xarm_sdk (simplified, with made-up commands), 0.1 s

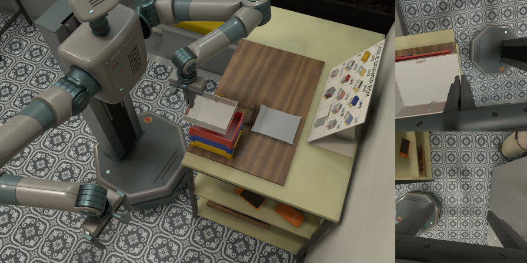R 442 -511 260, 0 0 -100, 0 -100 0, 128. L 383 30 212, 0 1 -100, -99 -15 0, 2. Base. Camera 881 -627 1439, -29 40 -87, 85 52 -4
right.set_servo_cartesian([442.0, -511.4, 260.1, -179.9, 0.1, 0.0])
right.set_gripper_position(850)
left.set_servo_cartesian([383.4, 29.5, 212.1, -179.9, 0.4, -81.3])
left.set_gripper_position(13)
base.move(0.0, 0.0, 0.0)

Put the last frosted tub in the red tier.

right.set_servo_cartesian([442.0, -510.3, 260.7, -179.9, 0.2, 0.0])
left.set_servo_cartesian([382.3, 25.6, 202.8, -179.8, -0.1, -81.4])
left.set_gripper_position(0)
base.move(0.0, 0.1, 0.0)
